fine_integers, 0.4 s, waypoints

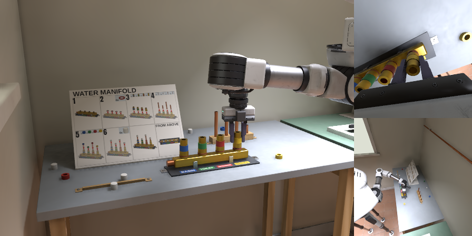R 610 -28 907, 0 0 -100, -68 -73 0, 30. Base. Camera -32 1021 1292, 65 -72 -24, -75 -66 -2
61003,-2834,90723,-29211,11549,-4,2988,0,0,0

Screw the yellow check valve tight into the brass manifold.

61003,-2837,90922,-29219,11531,-4,4135,0,23,0
